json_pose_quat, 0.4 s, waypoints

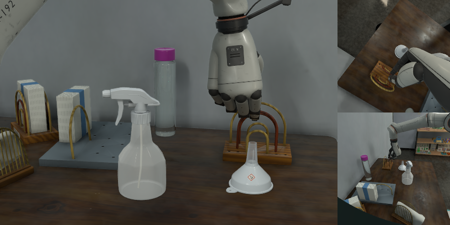R 813 -47 121, 62 13 -78, -69 -37 -61, 0, tips 22 56 176, 23 78 178, 9 64 89, -15 61 80, -31 59 73. Camera -115 -462 400, 79 55 -27, 57 -82 -1
{"arm": {"position": [0.813, -0.047, 0.121], "rotation": [0.235, -0.794, 0.507, -0.237], "gripper": 0.000, "thumb": [0.022, 0.056, 0.176], "index": [0.023, 0.078, 0.178], "middle": [0.009, 0.064, 0.089], "ring": [-0.015, 0.061, 0.080], "little": [-0.031, 0.059, 0.073]}}

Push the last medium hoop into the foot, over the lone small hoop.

{"arm": {"position": [0.814, -0.047, 0.119], "rotation": [0.242, -0.796, 0.499, -0.242], "thumb": [0.025, 0.066, 0.173], "index": [0.025, 0.067, 0.175], "ring": [-0.015, 0.061, 0.079], "little": [-0.030, 0.058, 0.073]}}
